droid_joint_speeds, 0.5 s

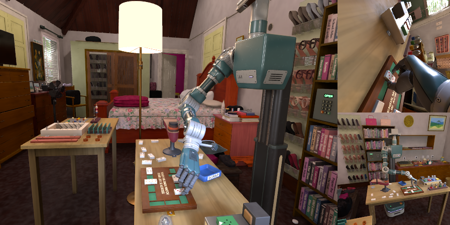R joints 39 13 -83 88 20 -44 -7, 449 167 834, 40 -7 -91, 13 99 -2, 17, tips 15 24 124, 15 69 126, 7 43 71, -10 40 62, -21 39 56. Torso joints 836. Base. Camera 698 767 1217, -29 -94 -17, -96 29 3

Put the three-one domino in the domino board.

[-0.07, 0.12, 0.14, 0.30, -0.07, -0.21, 0.21, 0.78, 0.000, -0.007, 0.000, 0.000, 0.008, 0.000, 0.000, 0.000, 0.005, 0.000, 0.000, 0.008, -0.001, 0.000, 0.002, 0.000, 0.000, 0.000, 0.000]
